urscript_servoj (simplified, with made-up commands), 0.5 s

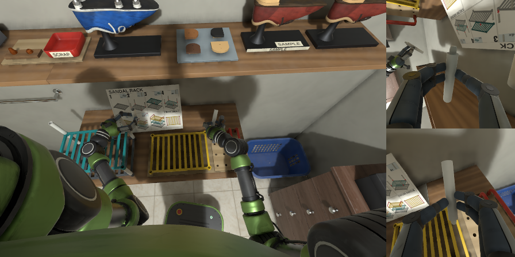R joints -19 -11 110 43 -44 77, 548 -28 252, 78 9 -62, 0 -99 -15, 10, tips 0 -12 142, 12 14 146, -12 16 146. L joints 50 -5 91 94 -57 165, 505 372 289, 69 -72 -9, 72 68 14, 13, tips 0 15 144, 12 -15 145, -12 -15 145. Torso joints 816. Base. Camera 98 11 984, 49 7 -87, 15 -99 0
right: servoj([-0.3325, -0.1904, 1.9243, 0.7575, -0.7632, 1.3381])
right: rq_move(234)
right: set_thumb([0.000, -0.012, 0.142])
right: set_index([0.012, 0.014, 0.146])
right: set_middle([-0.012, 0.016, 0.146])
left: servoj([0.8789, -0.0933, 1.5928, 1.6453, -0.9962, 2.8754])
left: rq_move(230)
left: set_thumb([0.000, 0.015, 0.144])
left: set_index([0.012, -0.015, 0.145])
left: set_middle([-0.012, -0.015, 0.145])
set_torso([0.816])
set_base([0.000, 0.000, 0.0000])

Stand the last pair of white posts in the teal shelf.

right: servoj([-0.3635, -0.2647, 1.9749, 0.9466, -0.6502, 1.0081])
right: rq_move(255)
right: set_thumb([0.000, 0.022, 0.120])
right: set_index([0.012, -0.019, 0.126])
right: set_middle([-0.012, -0.020, 0.124])
left: servoj([0.8958, -0.0960, 1.5872, 1.6516, -0.9879, 2.8911])
left: rq_move(255)
left: set_thumb([0.000, -0.022, 0.121])
left: set_index([0.012, 0.020, 0.124])
left: set_middle([-0.012, 0.020, 0.124])
set_base([0.000, 0.000, -0.0002])
